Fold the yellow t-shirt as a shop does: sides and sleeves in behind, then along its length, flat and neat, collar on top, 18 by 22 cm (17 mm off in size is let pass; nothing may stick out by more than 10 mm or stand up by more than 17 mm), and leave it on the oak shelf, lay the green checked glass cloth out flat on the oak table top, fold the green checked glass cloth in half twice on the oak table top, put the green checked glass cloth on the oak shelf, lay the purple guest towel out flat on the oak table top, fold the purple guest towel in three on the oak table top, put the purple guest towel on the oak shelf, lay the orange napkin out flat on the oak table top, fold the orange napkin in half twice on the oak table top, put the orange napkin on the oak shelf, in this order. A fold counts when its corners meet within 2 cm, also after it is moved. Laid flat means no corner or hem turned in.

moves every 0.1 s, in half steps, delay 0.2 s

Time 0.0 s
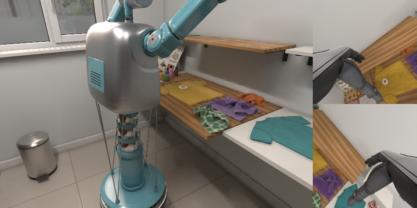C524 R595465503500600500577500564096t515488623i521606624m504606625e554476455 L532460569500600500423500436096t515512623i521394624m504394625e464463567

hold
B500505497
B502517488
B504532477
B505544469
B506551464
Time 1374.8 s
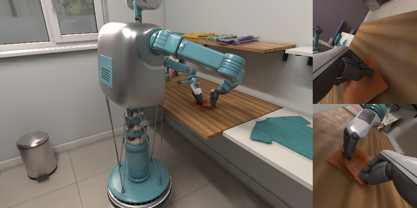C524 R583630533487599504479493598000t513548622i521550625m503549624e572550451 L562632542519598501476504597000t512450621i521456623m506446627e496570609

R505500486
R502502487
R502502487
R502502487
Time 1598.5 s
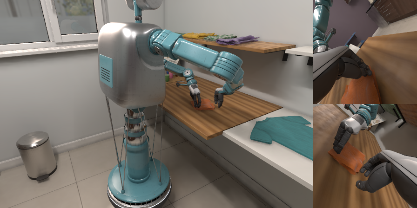C524 R586623519499598518493482598022t515527624i521565625m504564625e561545433 L557631533514596475480528594000t513446621i521458622m504448626e494573609

R475500497t500503500i500495500m500495500 L491482523498496499500
R475500497t500503500i500494500m500495500 L488484531498496499500
R474502499t500504500i500494500m500495500 L485486536498496499500t502499500i500499500m500506497
R474502502t500504500i500494500m500495500 L485484536497496498500t502502502i500497500m500505498
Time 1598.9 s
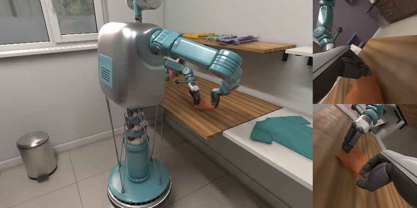C524 R581623518499598518493482598013t515530624i521559626m504558625e560543431 L556627535515595475479528594000t513446621i521458622m504448626e493571614

R474502502t500504500m500495500 L485484536t501504503i501496500m500504498
R476504500t500504500i500497499 L486486534498498499500t501506503i501495501m501503499
R473504501t500504500 L487490532497496500500t500511503i502494502m500502499
R469502503502500501500t500504500i500499500 L487494532496498499500i502494502
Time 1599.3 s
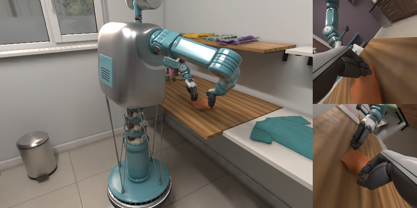C524 R575623518499598518493482598002t515535624i521552626m504552625e559542430 L553623543517595473477530593000t513447622i521455622m503447627e488570622

R468502507t500504500 L488498531t499511503i502495502m500502499
R468504507504500501500t500504500 L488500528497500498500i502495502
R469506505 L490500525t499508502i502496502m501503499
R473504503t501509497i499493497m500497499 L491500523497500500500t498508502i503496502
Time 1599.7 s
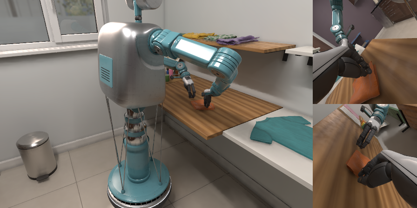C524 R569624519499598518493482598000t515539624i521551626m504550625e558541429 L550622550518594472476532592000t513447622i522454622m502447627e483570628

R481502506502500501500t502521491i498485493m501493496 L494500515
R491502503t503524489i498483492m501492496 L496502509t497508502m500502499e497496508
R494500501t503517493i499488495m501496498
Rt502507497i501493497m500499499
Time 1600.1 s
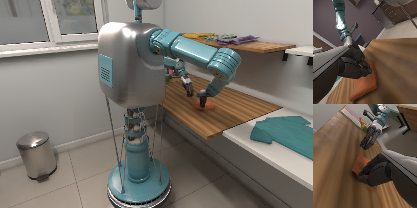C524 R564624520498598520493479598000t515542624i520550625m504548624e558542429 L549622555519593470476534591000t513448622i524453623m503447627e479571631

Rt501499499i501498499m499501500
Ri501498499
Ri500499500m500501501
hold
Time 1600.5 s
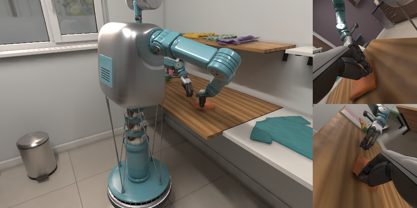C524 R563624520498598521493479598000t515542623i521550625m504549624e558542429 L548622555519594470476534591000t513450622i525452624m502448627e479570631

hold
Rt500502500i500498499
hold
Lt498506501
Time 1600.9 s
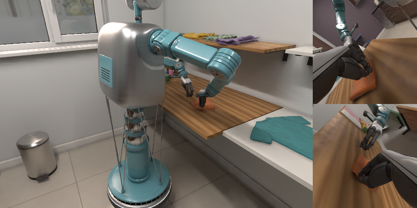C524 R563624520498598521493479598000t515540623i521551626m504550625e558542429 L548622555519594470476534591000t513450622i525451624m502448627e479570631

hold
Li500499501
Rm500499499 Lt498504501i500500501
R500502500501502498500i500498499 L503500500t498504501
R497502500501506498500 L504500498497500500500
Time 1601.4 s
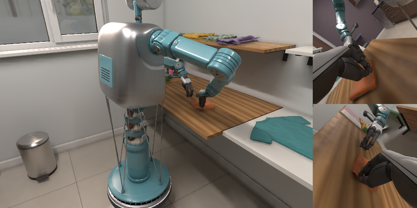C524 R563624520498598521493479598000t514541623i522551625m504550625e558542429 L548622555519594470476534591000t513451622i525451624m502449626e479570631

R493502503503510500500 L507502497497502500500t498505501
R491500503504512501500 L508504496497502500500
R489500505504514501500i499497499 L509504494497502500500t498504501i500500499
R488500506504514501500t501503500 L512504494497502500500
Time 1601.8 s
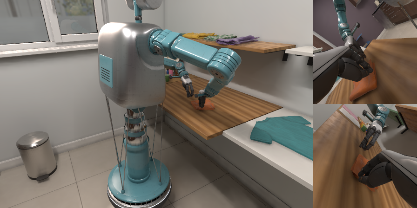C524 R562625520500598522497478598000t515541623i522551625m504549625e558542429 L549622555518593469477535591000t513451621i525451625m502449626e479571630

R487502505504516501500 L512502494496504502500
R488502506507516500500e478522487 L512502494
R489502505507518500500e475524487 L513504492496504502500
R487500508507522500500 L516504491496504502500
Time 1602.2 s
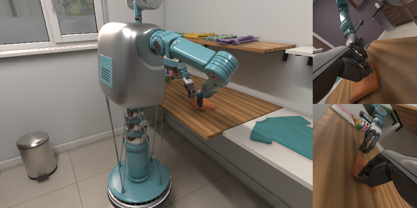C524 R560625522501597525507475597000t515541624i521551625m504549625e554545427 L551623553517593466478537590000t513451621i525452624m502449626e481572627

R484502509507526500500 L516504491496504502500
R483502507508526499500 L514504490496504502500
R484504509508526499500 L510506492
R483508510507526497500 L507506497498502499500
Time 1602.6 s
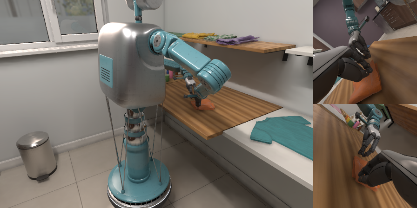C524 R557625524505595530522470593000t515541624i521551625m504549625e547552423 L555623551514592463480539590000t513451621i525452624m502449626e484574623

R484510513507526497500 L503504500m499500500
R484508513508524496500t501502499 L502504501
R484508513508524496500 L500504500
R484510513507526497500 L500504500
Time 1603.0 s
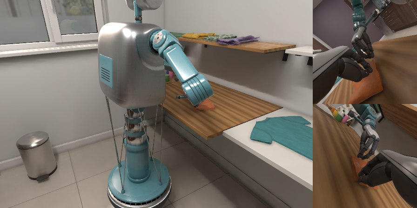C524 R554626526513593533539464585000t515541624i521551625m504549625e531565421 L556624550514591461482541589000t513451621i525452624m502449626e486575620

R485510514507526497500 L500504500
R486510512507524497500 L500504500
R488510511504520498500e427530527 L500504500i499500500
R494508508503514500500i500498499e458520522 L500504500
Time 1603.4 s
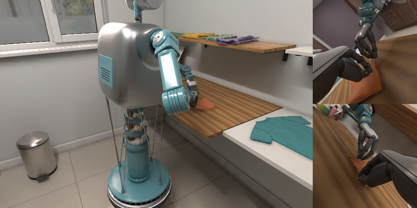C524 R551628529522591535553459574000t515541624i521551625m504549625e512576425 L556625550514591461482541589000t513451621i525452624m501449626e486575620

R500508507503506500500 L500504500m501500500
R507508505 L500506500
R508508503
R508508503 L500502500
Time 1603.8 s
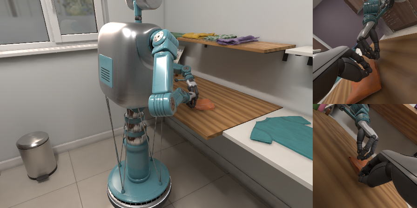C524 R550630531526590535560457567000t515541624i522551625m504549625e501581430 L556626550514591461482541589000t512451621i524451624m502449626e486575619

R505508503 L500502500
R506508502i499495499m500498500 L500504500
R506508502t502517494i498485495m500494498
R508508503t504529486i497477489m501489495 L500502500
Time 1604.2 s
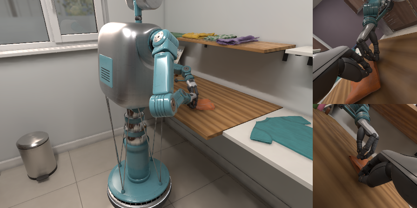C524 R551632531526590535560456567000t515541624i522551625m504549625e502583431 L556627550514591461482541590000t513451621i524451624m502449626e485575619

R508508503t505534481i496473486m501488493 L500504500
R507508500t506533481i495475486
R506510499 L501502498
R504510501m501489494
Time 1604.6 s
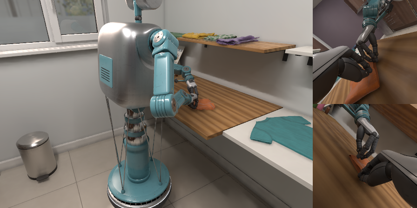C524 R553633532526590535560456567000t513545623i522548625m504547624e503583431 L556627550514591461482541589000t513451621i524451624m502449626e485576619

R504512501 L500502500t499504501
Lm500499500
hold
hold
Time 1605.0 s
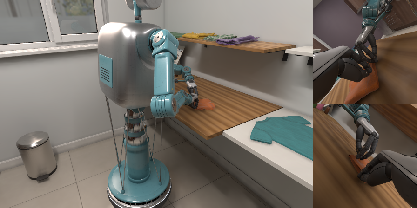C524 R553633532527590536560456567000t513546622i522546624m503546624e504584432 L556628550514591461482541589000t513452621i524451624m502449626e485576618

hold
hold
hold
hold
Li501500500
hold
hold
Lt498504501
hold
Li499500500
hold
hold
hold
hold
hold
hold
hold
Lm500501500
hold
hold
hold
hold
Li500501500
hold
hold
hold
hold
Li499500500
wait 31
L502502501i501500500
R502510497500500503500 L502504501
R503510495502500504500 L501506498
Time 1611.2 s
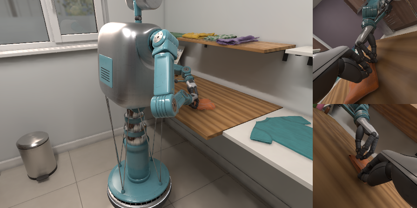C524 R553633532527590536560456567000t513547622i522545624m503546624e504584432 L556628550514591461482541590000t512453621i523452624m502449627e485576618

R503510495502498504500 L501508498
R502510497503498507500 L500510500i499500500
R504510498503498507500 L500510500
R504510498503496507500 L502510501
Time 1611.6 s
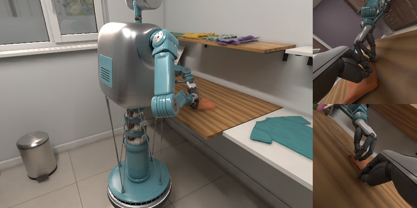C524 R553633532525589538560455567000t513547622i522545624m503546624e504583431 L556629550514591461482541589000t512453621i524452624m502449627e485576618

R502510497503496507500 L502510501
R502510497505498506500 L500510500t499501501i499503499m500502499
R502510497505498506500 L500510500t501488497i498511496m501507497
L500508500t504475489i496519491m502512494
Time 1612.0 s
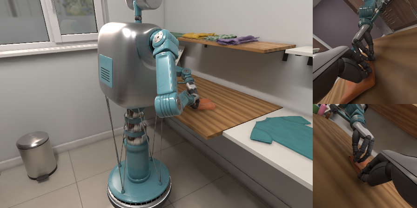C524 R554633532520589541560456567000t513547622i522545624m503546624e508582430 L556631550514591461482541589000t512453621i524452624m502449627e485577617

Lt505468483i495520489m503514492
L503502500t505472483i496516491
Lt506474484i498518489
R503512500500500503500 Lt505475485m501515491
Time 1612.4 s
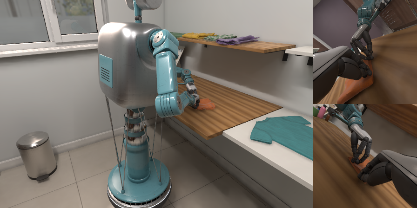C524 R554633532519588543560455566000t513547622i522545624m503546624e508581429 L556632550514591461482541589000t513445620i520458622m503450626e485578616

L500500500i498518489
hold
hold
Lt506475485i497518489m502515491
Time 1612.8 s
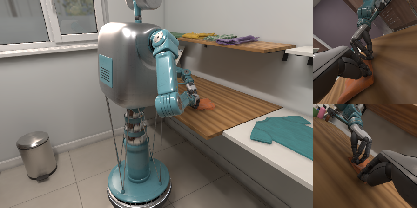C524 R554633532518588543560455566000t513547622i522545624m503546623e508581429 L556632550514591461482541590000t513445620i520458622m503450626e485578616

hold
hold
Lt506475485
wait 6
L500500503
L501500506
L501502506
L501502506
L500502507
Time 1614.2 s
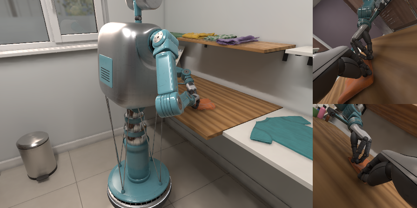C524 R554633532518588543560455566000t513547622i522545624m503546623e508581429 L556632551514591461482541590000t513444620i521457623m503450626e485578616

L500500507
L500500507
L500500507
L500502507
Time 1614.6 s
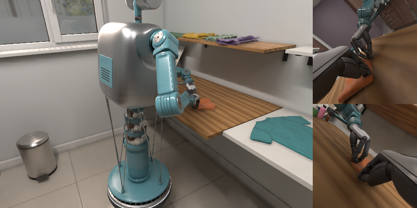C524 R554633532518588543560455566000t513547622i522545624m503546623e508581429 L556632552514591461482541589000t513444620i521457623m503450626e485578616

L500502507
L500502507
L501500506
L501502506
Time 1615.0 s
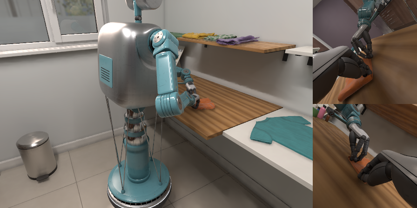C524 R554633532518588543560455566000t513547622i522545624m503546623e508581429 L555632554514591461482541589000t513444620i521457623m503450626e484578617

L501504506
hold
L500504503
L500506503
